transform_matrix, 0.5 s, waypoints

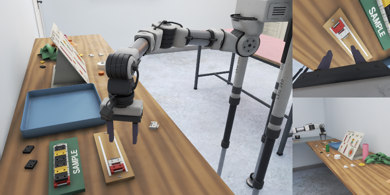R 797 317 76, 1 0 -100, 94 -34 1, 59. Base. Camera 856 903 501, -19 -87 -44, -98 21 0
matrix: 0.336 0.942 0.009 0.797 0.942 -0.336 -0.002 0.317 0.001 0.010 -1.000 0.076; gripper: 0.059
base: 0.000 0.000 0.000

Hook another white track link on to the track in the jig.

matrix: 0.916 0.401 -0.001 0.731 0.401 -0.916 0.002 0.241 0.000 -0.002 -1.000 0.083
